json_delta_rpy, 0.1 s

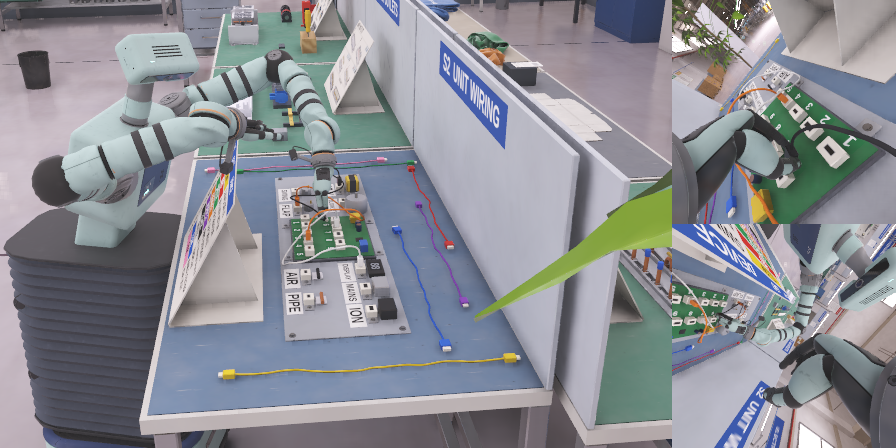R 510 -232 1151, 77 56 -31, -59 80 -4, 20, tips 13 17 104, 13 62 105, 6 37 63. L 547 59 848, -1 0 -100, -25 97 0, 7, tips 13 -26 104, 13 -54 105, 6 -38 54. Base. Camera 907 -1742 1660, -16 89 -42, 99 17 -2

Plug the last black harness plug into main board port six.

{"right": {"grip": 0.24}, "left": {"position": {"x": 0.9, "y": 1.2, "z": -1.3}, "rotation": {"roll": 0.1, "pitch": -0.2, "yaw": 0.0}, "grip": 0.00}}
